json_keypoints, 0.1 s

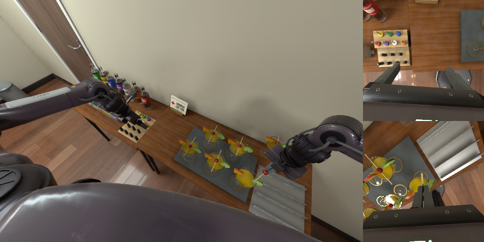R 362 -301 265, 0 0 -100, -71 -70 0, 3. L 473 343 242, 27 -13 -96, -43 -90 0, 110. Base. Camera 126 18 824, 56 13 -81, 23 -97 0
{"right": {"points": [361.5, -301.0, 385.4, 369.8, -293.2, 265.4, 353.8, -309.1, 265.4]}, "left": {"points": [441.5, 358.1, 356.9, 445.8, 283.8, 242.5, 501.2, 401.5, 242.1]}, "base": [0.0, 0.0, 0.000]}

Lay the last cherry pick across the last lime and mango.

{"right": {"points": [363.7, -273.7, 350.9, 369.9, -263.3, 230.9, 357.9, -284.3, 230.9]}, "left": {"points": [441.4, 357.7, 357.2, 445.7, 283.6, 242.7, 501.1, 401.2, 242.4]}, "base": [0.1, 0.2, 0.001]}
